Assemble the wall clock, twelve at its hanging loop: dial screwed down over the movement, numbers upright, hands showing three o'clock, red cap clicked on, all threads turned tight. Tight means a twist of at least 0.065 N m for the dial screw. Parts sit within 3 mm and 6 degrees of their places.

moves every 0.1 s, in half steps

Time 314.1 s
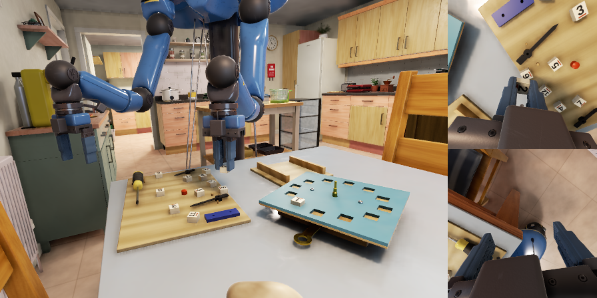C514 R400544414500600500410500543094e424505488 L504549393498600494409501541019e529518468

L538500478500462502500
L540498475500462502500
L540498475502464500500
L538500478502464500500
L538500478502462500500
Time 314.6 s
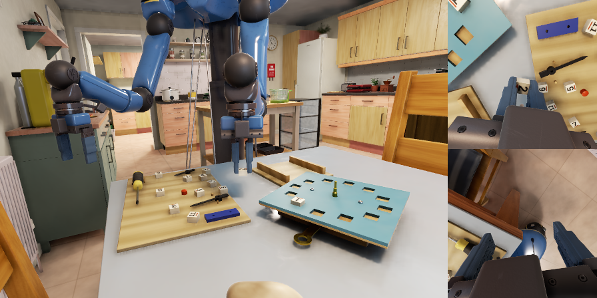C514 R400544414500600500410500543094e424505488 L515549386499600495400499503019e531517463

L540498477502462500500
L538498478502464500500
L538500478502464502500
L538500476502462502500
L538500478502462500500
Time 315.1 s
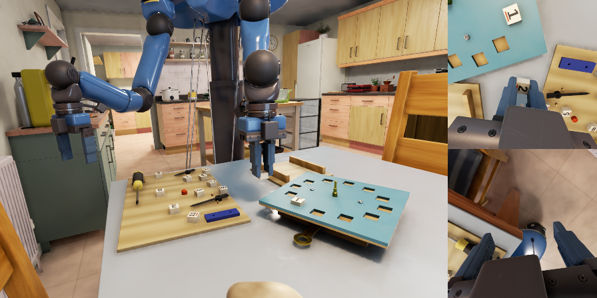C514 R400544414500600500410500543094e424505488 L526549380500600497405499467019e533515457

L538498478502464500500
L538500478502464500500
L538502476502462500500
L538506478502464500500
L537508480500466500500
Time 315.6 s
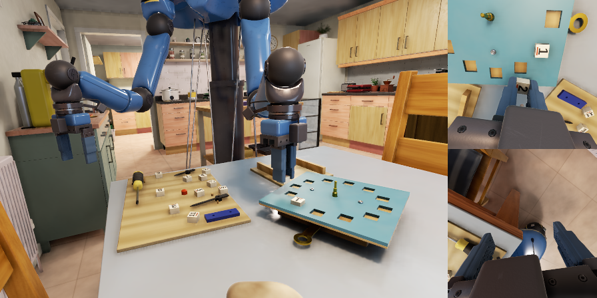C514 R400544414500600500410500543094e424505488 L536550373500600500422500437019e537512451

L523510485500472500500
L512510491500482500500
L505506497500492500500
hold
hold
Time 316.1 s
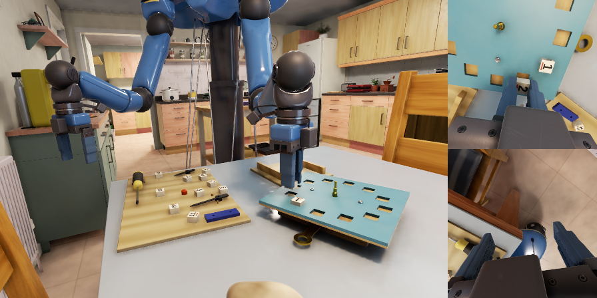C514 R400544414500600500410500543094e424505488 L539551372500600500430500428019e538511449

L500510500
L500522500
L500522500
L500518500
L500518500
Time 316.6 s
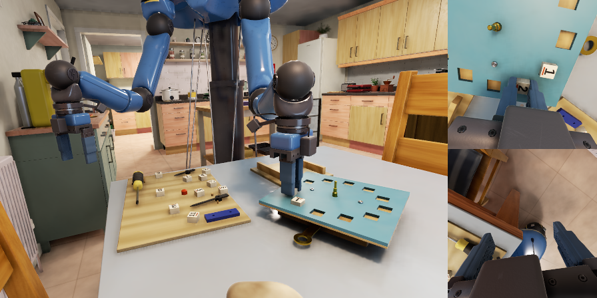C514 R400544414500600500410500543094e424505488 L539556371500600500430500428019e538512450

L500520502
L500518502
hold
hold
L500508502
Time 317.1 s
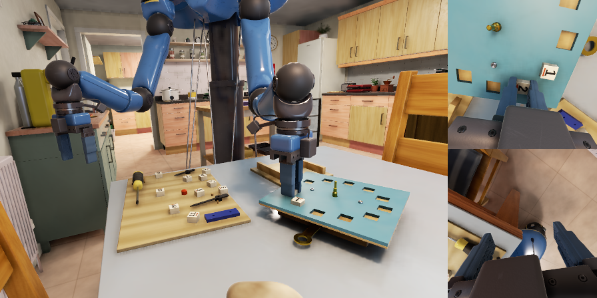C514 R400544415500600500410500543094e424505488 L539557371500600500430500428019e538511450

L500502502500498500511
L500500502
L500500500500500500500
hold
L500496500
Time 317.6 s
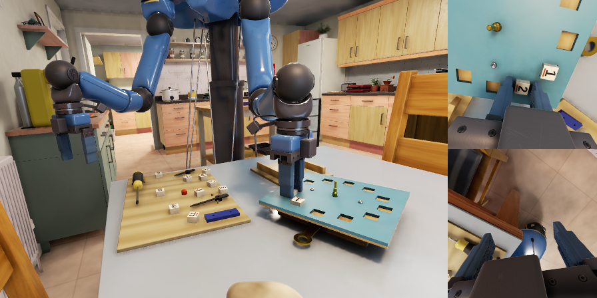C514 R400544414500600500410500543094e424505488 L539557371501600500430500428030e538512450

L498480500500502500500
L492464502500504500500
L465460501500508500500
L437468501500514500500
L415480501500518500500
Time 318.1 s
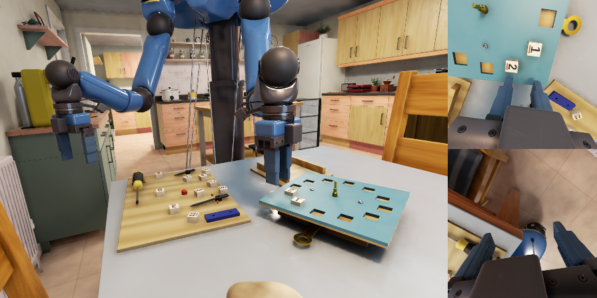C514 R400544414500600500410500543094e424505488 L530549372501600499425500434030e535511449

L400492502502518500500
L396498501500518500500
L396500501500520500500
L398500501500520502500
L398500501500520502500
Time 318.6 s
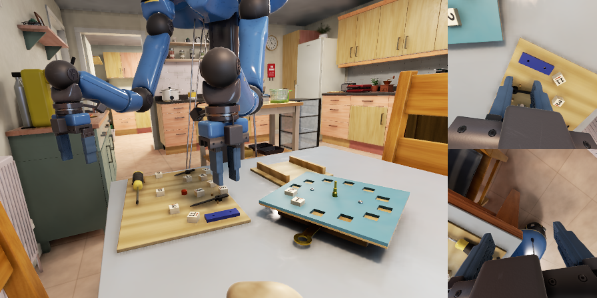C514 R400544414500600500410500543094e424505488 L501548372501600500414501449030e525509447

L396500501500520500500
L396502501500520500500
L404514502500518502500
L419528503500516502500
L447536503498514500500
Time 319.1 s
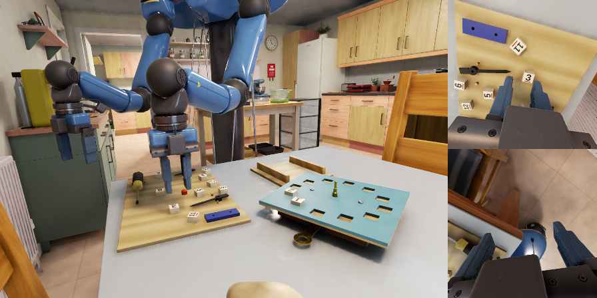C514 R400544414500600500410500543094e424505488 L476553372501600500406501465030e513504443

L473536499498510500500
L492524500
L500506500500502502500
L502500502
hold
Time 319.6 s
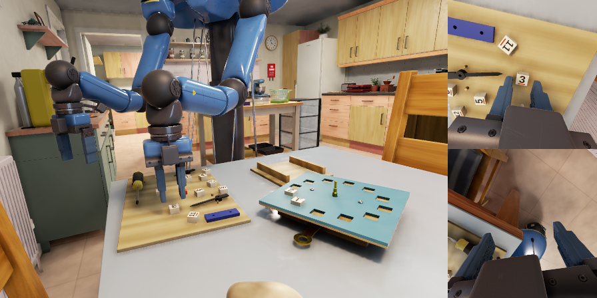C514 R400544414500600500410500543094e424505488 L474557372500600500405500468030e512503443

hold
hold
L500512500
L500526500500502500500
L500530500
L500524502
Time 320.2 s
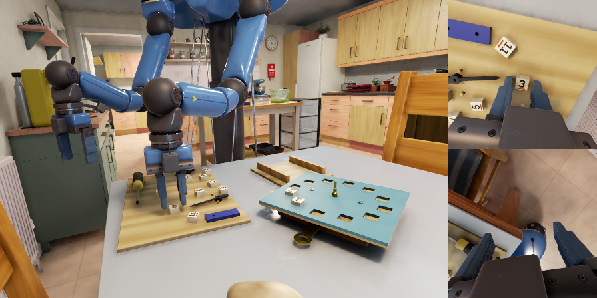C514 R400544414500600500410500543094e424505488 L474562372500600500405500469030e512503443

L500514502
hold
hold
L500498500500500500469
hold
hold
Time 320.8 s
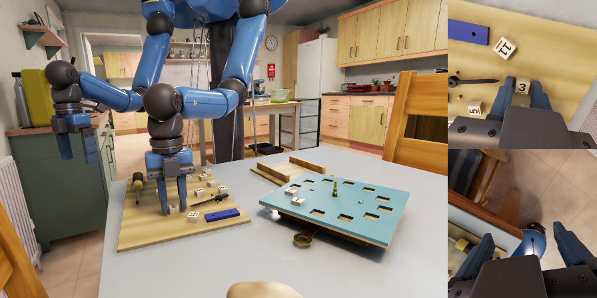C514 R400544414500600500410500543094e424505488 L474563372500600500405500469023e512503443

hold
L500496500
L500480500500502500500
L504458499500508500500
L521442504500520500500
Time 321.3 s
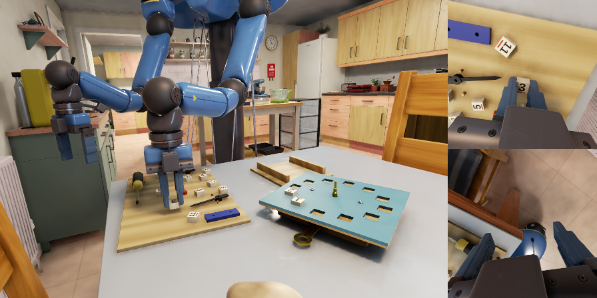C514 R400544414500600500410500543094e424505488 L474559372500600500404500471019e512503443

L540438508500530500500
L565454509500536500500
L584474511500538500500
L595490513500538498500
L597496513500538498500
